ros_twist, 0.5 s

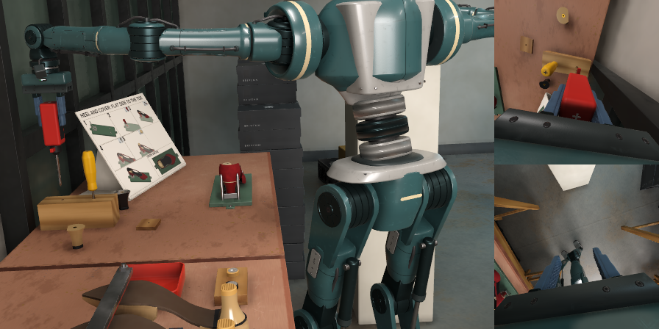R 328 -364 296, 1 0 -100, -44 -90 0, 60. L 366 728 279, 1 0 -100, 46 89 1, 42. Base. Camera -1145 884 503, 88 -40 -25, -43 -90 -5

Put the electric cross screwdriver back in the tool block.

right_twist: {linear: {x: 0.000, y: 0.000, z: 0.000}, angular: {x: 0.00, y: 0.00, z: 0.00}}
right_gripper: {position: 0.060}
left_twist: {linear: {x: -0.001, y: 0.003, z: -0.033}, angular: {x: 0.00, y: 0.00, z: 0.00}}
left_gripper: {position: 0.032}
cmd_vel: {linear: {x: 0.000, y: 0.000}, angular: {z: 0.000}}
